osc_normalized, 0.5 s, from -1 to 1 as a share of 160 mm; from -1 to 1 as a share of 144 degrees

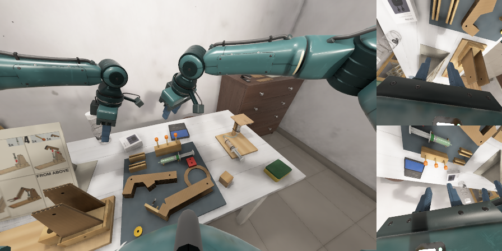R 508 67 267, 31 38 -87, -78 63 0, 38. L 440 282 226, -14 38 -91, -94 -34 0, 42. Base. Head 0 38. Camera 116 0 515, 79 0 -62, 0 -100 0

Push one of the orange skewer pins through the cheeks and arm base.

[0.203, -0.010, -0.307, 0.000, 0.000, 0.000, 0.31, 0.000, 0.000, 0.000, 0.000, 0.000, 0.000, 0.24, 0.002, -0.002, 0.000, 0.000, 0.000]
